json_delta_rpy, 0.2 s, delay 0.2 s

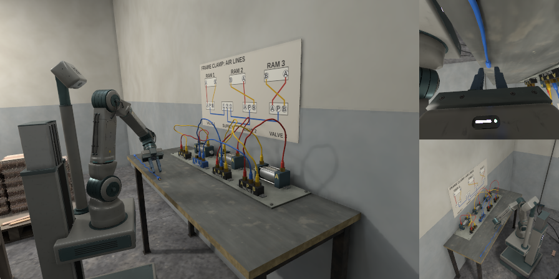R 301 127 42, 13 -70 -70, 98 18 0, 23. Base. Camera 227 -1091 429, 29 94 -20, 95 -30 -4

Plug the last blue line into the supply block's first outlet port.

{"arm": {"position": {"x": 1.3, "y": -6.7, "z": -10.2}}}
